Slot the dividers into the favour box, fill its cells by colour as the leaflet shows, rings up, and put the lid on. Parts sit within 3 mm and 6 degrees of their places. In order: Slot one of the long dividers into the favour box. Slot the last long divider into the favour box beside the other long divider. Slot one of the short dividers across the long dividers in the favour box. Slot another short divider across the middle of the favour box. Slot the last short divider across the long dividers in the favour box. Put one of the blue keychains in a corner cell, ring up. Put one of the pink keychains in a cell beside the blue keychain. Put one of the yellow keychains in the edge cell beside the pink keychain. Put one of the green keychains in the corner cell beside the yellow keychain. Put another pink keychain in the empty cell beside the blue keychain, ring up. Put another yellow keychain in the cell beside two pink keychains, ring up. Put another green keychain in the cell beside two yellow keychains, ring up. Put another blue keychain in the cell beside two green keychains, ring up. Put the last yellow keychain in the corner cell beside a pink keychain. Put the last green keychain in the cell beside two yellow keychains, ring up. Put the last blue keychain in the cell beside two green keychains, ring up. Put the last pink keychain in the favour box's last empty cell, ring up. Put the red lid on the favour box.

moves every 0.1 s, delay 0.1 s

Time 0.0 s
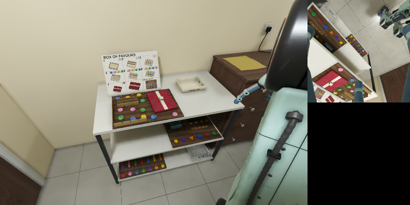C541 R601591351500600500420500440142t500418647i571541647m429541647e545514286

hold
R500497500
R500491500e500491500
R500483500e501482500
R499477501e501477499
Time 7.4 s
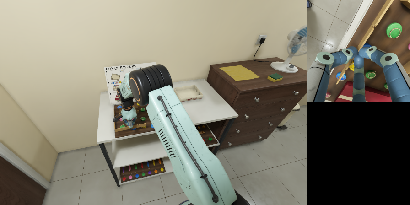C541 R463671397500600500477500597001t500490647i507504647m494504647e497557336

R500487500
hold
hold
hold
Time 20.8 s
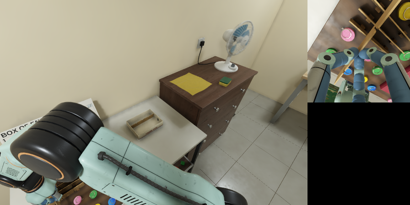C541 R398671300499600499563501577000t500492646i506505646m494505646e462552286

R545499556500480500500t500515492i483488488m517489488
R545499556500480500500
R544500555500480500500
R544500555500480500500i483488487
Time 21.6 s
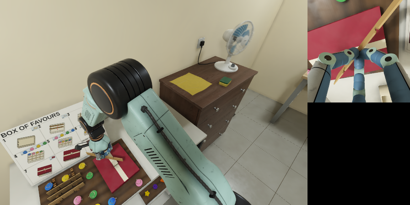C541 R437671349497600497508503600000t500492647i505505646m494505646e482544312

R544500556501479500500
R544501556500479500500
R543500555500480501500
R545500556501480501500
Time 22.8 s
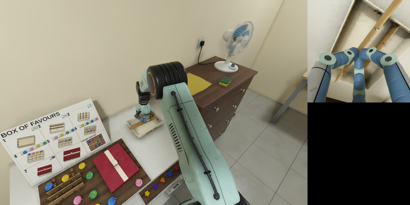C541 R483672406496600496440501580000t500492647i505505646m494505646e509558342

hold
hold
hold
hold
R501501502499499499500
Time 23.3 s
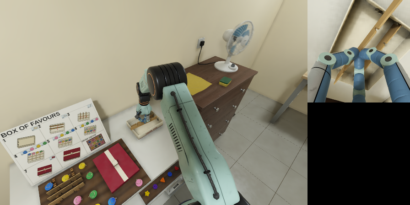C541 R483673406496600497439500580000t500492647i505505646m494505646e509559343

R503501505498498498500
R505500508496497497500
R507500510495496496500
R506500509496496496500
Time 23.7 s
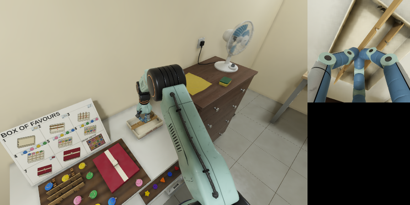C541 R485673408499600494437504578000t500492647i505505646m494505646e509562345

R504500507498497497500
R502502503
R500504501
R500506500
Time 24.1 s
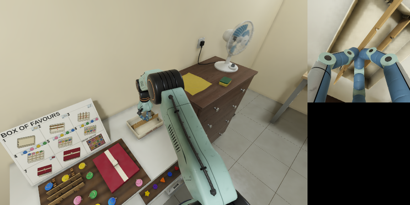C541 R487674411503599490434510575000t500492647i505505646m494505646e508567347

R500507500
R501505501
R501503501
R500503500501500499500
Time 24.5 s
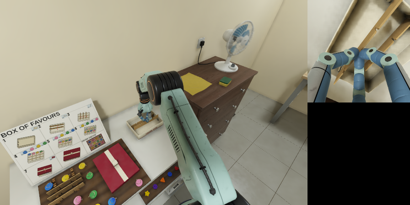C541 R487676411503599490434510575000t500492647i505505646m494505646e508569348

R499505499502500498500
R499505499502500497500
R499504499
R500502500501500499500
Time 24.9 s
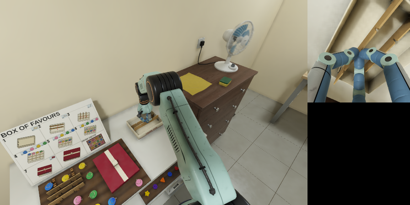C541 R487678411506599492435510575000t500492647i505505646m494505646e507569348

R500501500
hold
hold
R500503500
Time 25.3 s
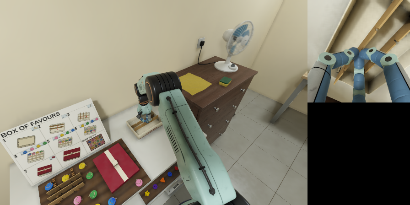C541 R487679411507599493435510575000t500492647i505505646m494505646e507569347

R501506500
R501509500
R500510500
R500510500
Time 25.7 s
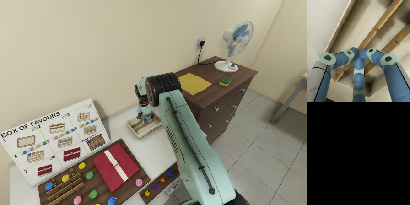C541 R487681411507599493435510575000t500492647i505505646m494505646e507571348

R500510500
R500508500
R500505500
hold
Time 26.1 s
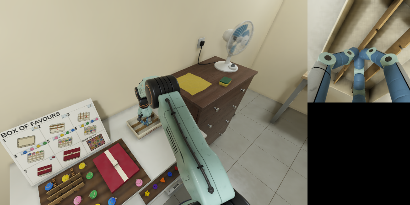C541 R487685411507599493435510575000t500492647i505505646m494505646e506573349

hold
Rt500508496i491494494m509494494
R499500501t500499500i499500500m501500500
R499498501t500498500i502501500m498501500
R499495500t500496500i503502500m496502500
R500489500t500494500i506502500m495502500
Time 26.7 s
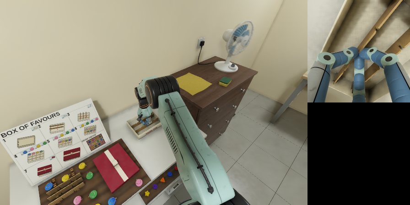C541 R487685411507599493435510575003t500490647i506506647m493505647e506573349

R500486500t500494499
R500490500t500497499i505501500m496501500
Rt500499500m498501500
hold
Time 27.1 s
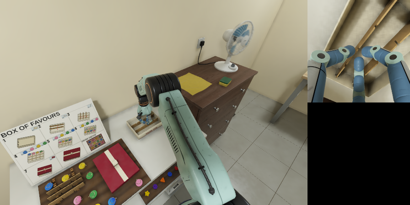C541 R486680411507600493435510575013t500484646i512508646m488507646e507570348

hold
R499494499t500494500i506503500m494503500
R497488496
R490489487
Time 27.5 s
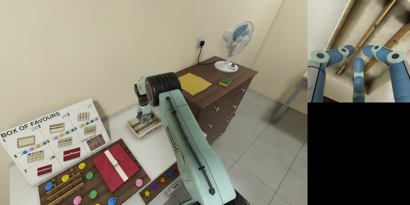C541 R486679411507600493435510575020t500482647i515509646m485509646e507570347

R481495477
R469499464501501500500
R460500454501501501500
R455499447501501501500
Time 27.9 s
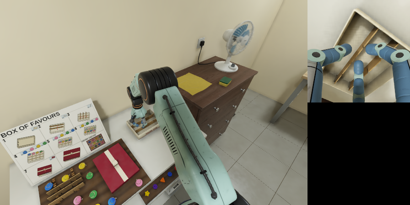C541 R476677399507600494435509576027t500478647i519511646m481511646e502562342

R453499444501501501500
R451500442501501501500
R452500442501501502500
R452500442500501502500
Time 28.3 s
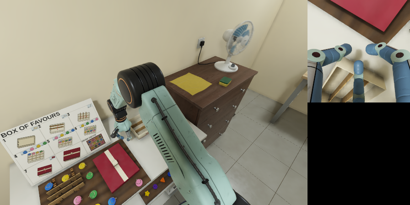C541 R455677374505600496436506577027t500478647i519511646m481511646e491554330

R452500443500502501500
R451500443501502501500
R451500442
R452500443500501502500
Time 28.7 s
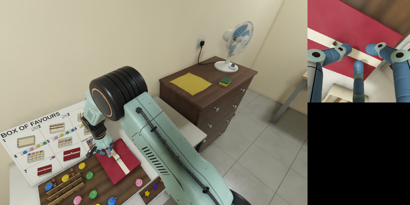C541 R434677349504600498438504578027t500478647i519511646m481511646e480550316

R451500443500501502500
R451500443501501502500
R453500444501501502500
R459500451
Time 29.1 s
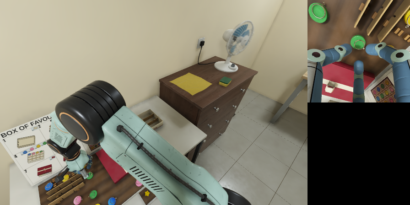C541 R413677324502600500439501579027t500478647i519511646m481511646e469552303

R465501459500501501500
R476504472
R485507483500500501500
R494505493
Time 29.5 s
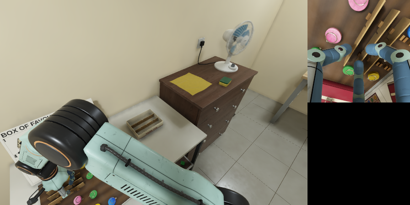C541 R400678308501600500440501580027t500478647i519511646m481511646e461556292

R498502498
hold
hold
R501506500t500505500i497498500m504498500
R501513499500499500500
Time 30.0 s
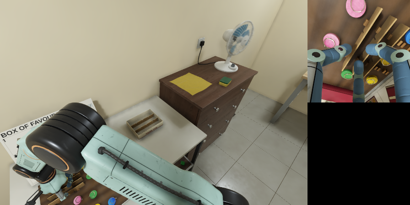C541 R399679307500600500440500580027t500478647i519511646m481511646e460557291

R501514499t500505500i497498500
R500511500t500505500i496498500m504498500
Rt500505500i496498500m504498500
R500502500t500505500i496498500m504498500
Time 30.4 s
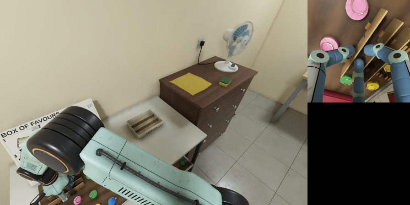C541 R399684307500600500439500579018t500484647i515509646m485509646e459560292

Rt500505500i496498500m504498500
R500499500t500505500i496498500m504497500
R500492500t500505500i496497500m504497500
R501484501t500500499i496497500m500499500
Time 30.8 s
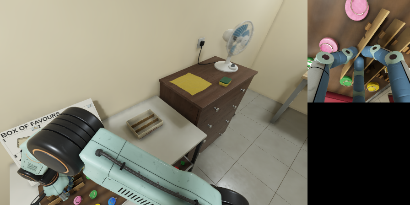C541 R399684307500600500439500579008t500490647i511507647m489507647e459561292

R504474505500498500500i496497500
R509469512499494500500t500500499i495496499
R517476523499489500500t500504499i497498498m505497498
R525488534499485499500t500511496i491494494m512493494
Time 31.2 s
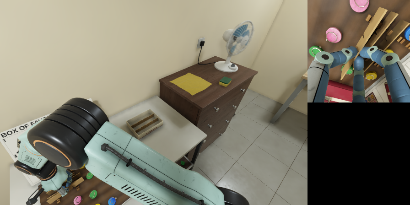C541 R401674310500600500436500577006t500489647i508505647m489506647e463554292

R532495546499480499500t500516492i485491489m518489489
R538499553499477499500t500516491i484489488m517489488
R541500556499476499500t500516491i484489488
R542500556499475500500m515489489
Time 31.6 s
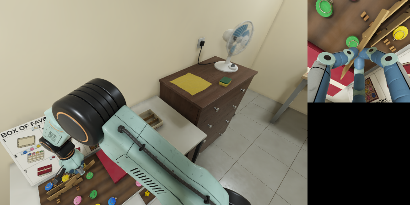C541 R414671328501600498417502556000t500491646i506505646m494505646e471549302

R542500555499474500500
R542500556499474499500i485488488
R542500557499474499500
R542500557499474500500
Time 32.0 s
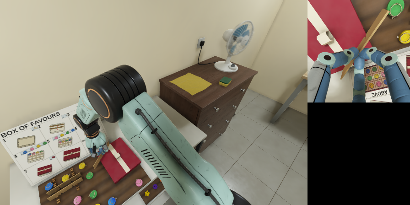C541 R432671352502600497402502521000t500492646i506505646m494505645e480548315

R541500557499475500500
R542500557499475500500i485488489m514488490
R542500556499474500500
R541500555499475500500
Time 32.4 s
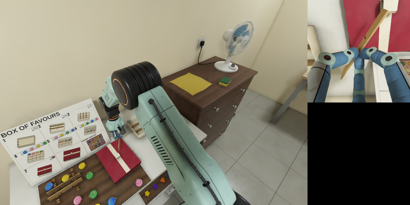C541 R451671377503600495401502483000t500492646i506504646m494505645e490552328

R539501553499476500500
R535501548499478500500
R527501538500483500500
R520502527500488500500
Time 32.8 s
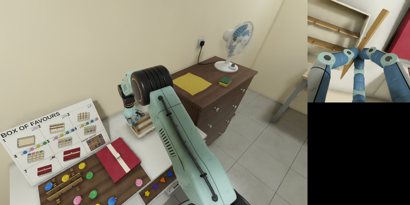C541 R468671400504600494414500449000t500491646i506504646m494504646e498561339

R511506515500493500500
R504509506501497500500t500516491i486487489m513487490
R501506502501499500500
hold
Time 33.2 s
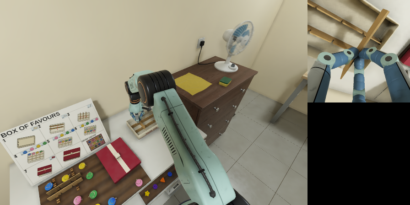C541 R473673408504600494421500439000t500491647i506504646m494504646e501566344

Ri483490488m517490488
hold
hold
hold
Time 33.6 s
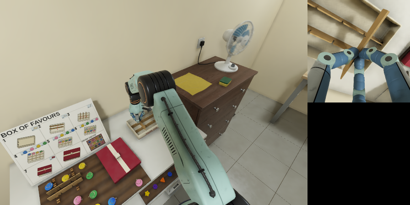C541 R473674408504600495421500439000t500492646i505505646m494505646e501566344

R498502499503500499500
R496504499505500498500
R497506500
R499507500501500499500
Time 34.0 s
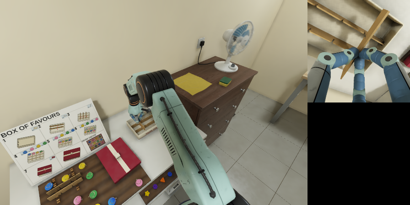C541 R472675408506600499421504439000t500492646i505505646m494505646e500565343

R500505501
R499503502
R499504501502500502500
R501506499504500503500
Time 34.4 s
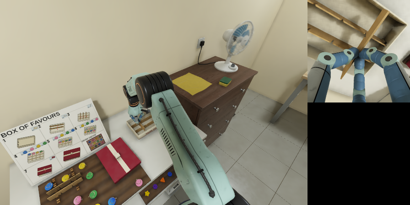C541 R472677409506600500421505439000t500492646i505505646m494505646e500567343

R502507498504500503500
R501508498503500502500
R500510499
R500511500
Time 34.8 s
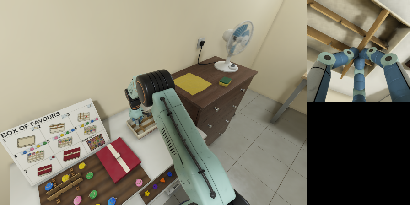C541 R472680408503600505421505440000t500492646i505505646m494505646e500565343

R500511500
R500510500
R500508500
R500506500
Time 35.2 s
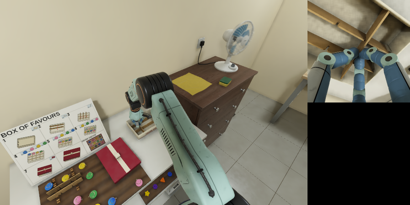C541 R473685408503600505421505440000t500492646i505505646m494505646e500568344

hold
hold
Rt500512494i487491492m513492492
R499500499t500504498i496497497m504497497
R499498499t500499500i501500500m499500500
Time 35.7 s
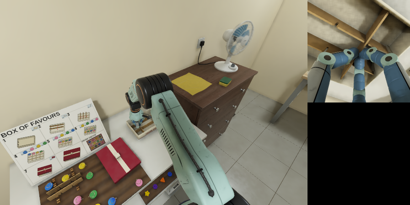C541 R472686408503600505421505440000t500492646i506505646m494505646e500569344

R500495500t500497500i503502500m497502500
R500489500t500495500i504502500m496502500
R500485500t500495499i506502500m495502500
R500490500
